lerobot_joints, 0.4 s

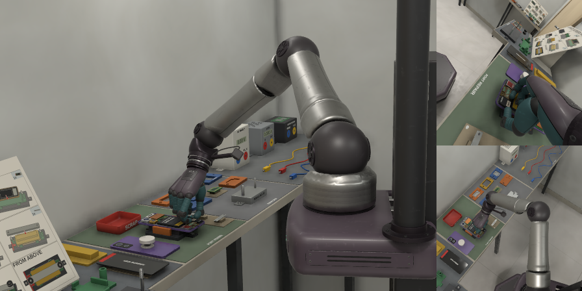R joints 72 66 35 74 3 67 -122, 430 -315 25, 2 6 -100, 34 94 6, 10, tips 17 29 106, 17 65 108, 7 44 74, -10 41 65, -22 39 60. Torso joints 700. Camera 44 1336 638, 18 -95 -24, -98 -17 -4
{"j1.pos": 72.5, "j2.pos": 65.6, "j3.pos": 35.0, "j4.pos": 74.2, "j5.pos": 2.9, "j6.pos": 67.4, "j7.pos": -121.7, "grip.pos": 10, "thumb_x.pos": 17.4, "thumb_y.pos": 29.1, "thumb_z.pos": 106.2, "index_x.pos": 17.5, "index_y.pos": 64.6, "index_z.pos": 107.8, "middle_x.pos": 6.6, "middle_y.pos": 43.5, "middle_z.pos": 73.8, "ring_x.pos": -10.1, "ring_y.pos": 40.6, "ring_z.pos": 65.5, "little_x.pos": -21.7, "little_y.pos": 38.8, "little_z.pos": 59.9, "t1.pos": 700.3}

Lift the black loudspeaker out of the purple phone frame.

{"j1.pos": 72.5, "j2.pos": 65.7, "j3.pos": 35.0, "j4.pos": 74.2, "j5.pos": 2.9, "j6.pos": 67.4, "j7.pos": -121.8, "grip.pos": 5, "thumb_x.pos": 17.4, "thumb_y.pos": 30.5, "thumb_z.pos": 106.2, "index_x.pos": 18.7, "index_y.pos": 58.0, "index_z.pos": 108.0, "middle_x.pos": 6.6, "middle_y.pos": 43.1, "middle_z.pos": 73.6, "ring_x.pos": -10.1, "ring_y.pos": 40.7, "ring_z.pos": 64.9, "little_x.pos": -21.5, "little_y.pos": 38.8, "little_z.pos": 60.0, "t1.pos": 700.2}
